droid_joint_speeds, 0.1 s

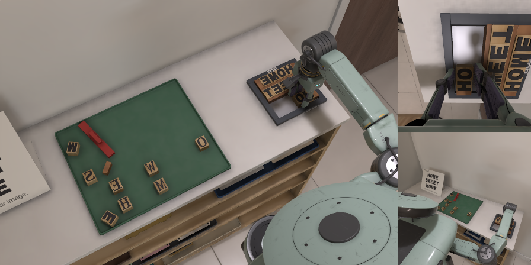R joints 102 104 -81 93 -76 98 -87, 539 -421 38, 0 0 -100, 99 -16 0, 41. Torso joints 568. Base. Camera 147 267 1226, 36 -27 -89, -61 -79 -1

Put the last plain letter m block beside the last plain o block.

[-0.03, 0.08, 0.07, -0.06, 0.08, 0.08, 0.00, 0.66, -0.001, 0.000, 0.000, 0.00]
